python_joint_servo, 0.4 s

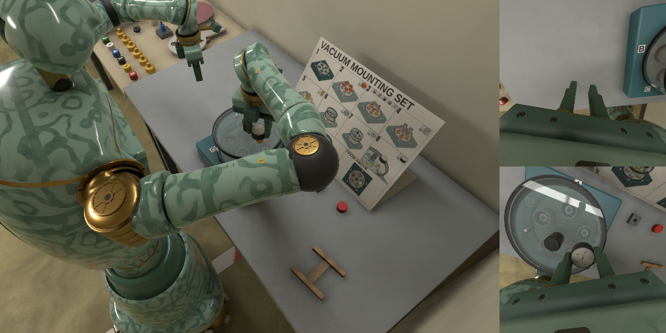R joints 111 30 -97 110 -114 103 13, 440 -98 182, 1 0 -100, 56 -83 1, 40. L joints 87 52 -72 120 131 -126 91, 430 225 165, 1 0 -100, -33 -95 -1, 23. Torso joints 296. Base. Camera 122 -597 842, 29 51 -81, 83 -56 -6
right.servo_j([1.935, 0.529, -1.701, 1.928, -1.981, 1.796, 0.226])
right.gripper.move(0.040)
left.servo_j([1.512, 0.912, -1.250, 2.091, 2.291, -2.196, 1.594])
left.gripper.move(0.023)
torso.move(0.296)
base.move(0.000, 0.000, 0.000)

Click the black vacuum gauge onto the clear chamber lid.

right.servo_j([1.925, 0.529, -1.706, 1.931, -1.990, 1.785, 0.234])
right.gripper.move(0.029)
